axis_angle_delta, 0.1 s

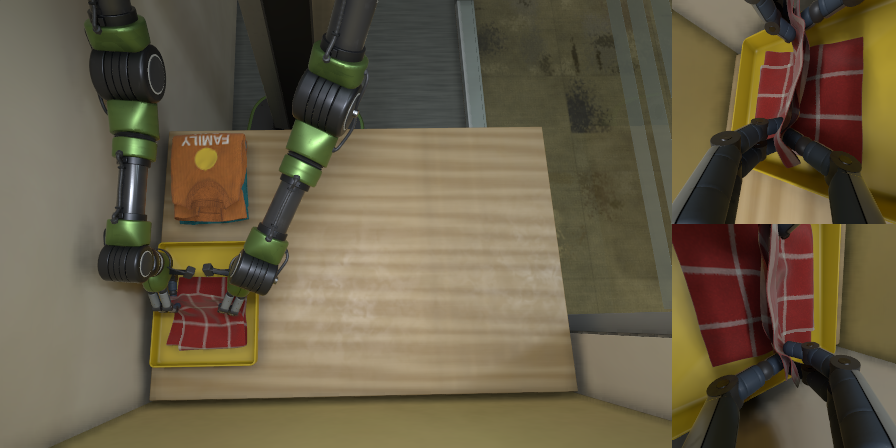R 674 -147 78, 53 13 -84, 83 14 55, 0, tips 0 -4 141, 12 8 144, -12 6 144. L 658 -21 76, 56 -34 -76, -83 -14 -55, 0, tips 0 5 142, 12 -6 144, -12 -6 144. Base. Camera 658 226 1093, -22 -2 -97, -16 99 1

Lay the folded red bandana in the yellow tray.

right position: -0.7 0.0 -1.1; rotation: -0.13 0.99 0.00 0.8; thumb: 0.0 1.3 -0.8; index: 0.0 -1.2 -0.6; middle: 0.0 -1.1 -0.6
left position: -0.7 0.0 -1.0; rotation: -0.11 0.99 0.00 0.5; thumb: 0.0 -1.5 -0.8; index: 0.0 1.2 -0.6; middle: 0.0 1.2 -0.6
base: 0.0 0.0 0.0
